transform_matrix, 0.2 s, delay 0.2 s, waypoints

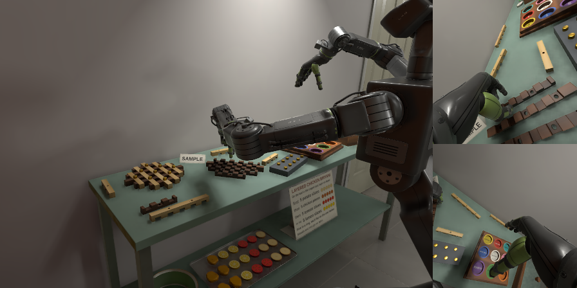R 463 -103 328, 1 0 -100, 100 0 1, 96, tips 15 -12 123, 21 106 124, 4 106 125, -13 107 122, -28 104 102. L 581 223 53, -2 -2 -100, -62 78 0, 13, tips 15 -27 124, 15 -67 125, 7 -43 71, -10 -39 62, -22 -39 57. Base. Camera -297 968 484, 76 -57 -32, -60 -80 0
right matrix: 0.000 1.000 0.006 0.463 1.000 0.000 -0.002 -0.103 -0.002 0.006 -1.000 0.328; gripper: 0.096; thumb: 0.015 -0.012 0.123; index: 0.021 0.106 0.124; middle: 0.004 0.106 0.125; ring: -0.013 0.107 0.122; little: -0.028 0.104 0.102
left matrix: -0.783 -0.622 -0.018 0.581 -0.622 0.783 -0.017 0.223 0.024 -0.002 -1.000 0.053; gripper: 0.013; thumb: 0.015 -0.027 0.124; index: 0.015 -0.067 0.125; middle: 0.007 -0.043 0.071; ring: -0.010 -0.039 0.062; little: -0.022 -0.039 0.057
base: 0.000 0.000 0.000

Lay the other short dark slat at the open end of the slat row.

right matrix: 0.000 1.000 -0.001 0.463 1.000 0.000 -0.001 -0.104 -0.001 -0.001 -1.000 0.328
left matrix: -0.781 -0.624 -0.011 0.573 -0.624 0.781 -0.009 0.249 0.015 0.000 -1.000 0.073; gripper: 0.017; thumb: 0.016 -0.024 0.124; index: 0.015 -0.069 0.125; middle: 0.007 -0.044 0.073; ring: -0.010 -0.039 0.064; little: -0.022 -0.039 0.059
base: 0.000 0.000 0.001
